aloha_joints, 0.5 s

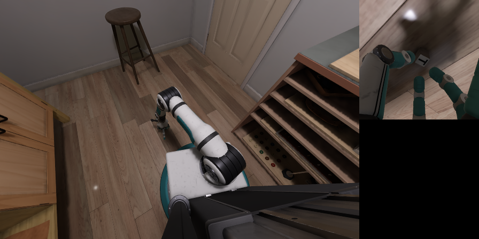R joints -26 81 77 0 21 101, 544 235 54, 0 0 -100, 26 -97 0, 32, tips 0 -23 146, 113 -36 129, 14 20 147, -14 20 147, -113 -37 129. Torso joints 188. Base. Head -10 60. Camera 8 176 1117, 49 -9 -87, -17 -98 0
[-0.452, 1.421, 1.349, 0.001, 0.369, 1.761, 0.20, 0.000, -0.023, 0.146, 0.113, -0.036, 0.129, 0.014, 0.020, 0.147, -0.014, 0.020, 0.147, -0.113, -0.037, 0.129, 0.188, 0.000, 0.000, 0.000, -0.175, 1.046]

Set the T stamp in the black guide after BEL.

[-0.453, 1.436, 1.334, -0.002, 0.369, 1.767, 0.18, 0.000, -0.023, 0.147, 0.113, -0.037, 0.129, 0.013, 0.018, 0.147, -0.014, 0.019, 0.147, -0.114, -0.037, 0.128, 0.188, 0.000, 0.000, 0.000, -0.177, 1.046]
